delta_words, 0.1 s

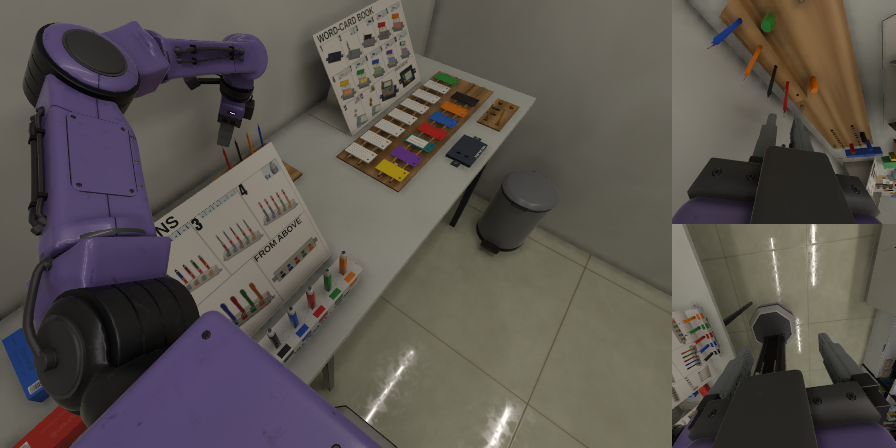R 346 257 83, 0 100 0, 81 0 -59, 94. L -271 510 633, -43 90 -5, 12 0 -99, 22. Base. Head 36 54. Camera 673, 0 81 59, 100 0 0

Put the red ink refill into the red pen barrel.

R right 0 L left 6 down 15 near 1 tipright 1 B500500500 E499500
